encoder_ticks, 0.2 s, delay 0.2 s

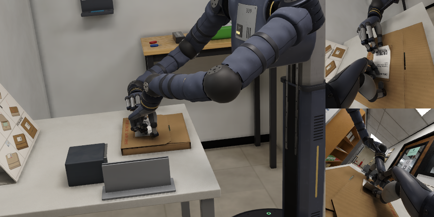R joints 14 50 -39 87 -30 54 71, 450 -158 54, 18 75 -64, 18 61 77, 16, tips 20 30 124, 23 61 125, 6 61 125, -10 42 62, -21 39 56. L joints 66 20 -94 93 62 -48 8, 462 -60 23, -3 9 -100, -34 94 9, 12, tips 17 -27 106, 18 -64 106, 6 -43 74, -10 -40 66, -22 -39 59. Torso joints 697. Camera 812 1284 616, -27 -90 -34, -94 32 -9
2206,2618,1604,3041,1711,2660,2858,16,20,30,124,23,61,125,6,61,125,-10,42,62,-21,39,56,2802,2272,977,3111,2753,1500,2144,12,17,-27,106,18,-64,106,6,-43,74,-10,-40,66,-22,-39,59,697

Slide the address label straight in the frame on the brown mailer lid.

2275,2585,1589,2953,1700,2703,2876,18,14,29,125,24,61,125,7,61,125,-10,42,64,-21,39,58,2797,2265,969,3095,2756,1495,2138,17,17,-27,106,16,-75,114,6,-43,74,-10,-40,66,-22,-39,59,696
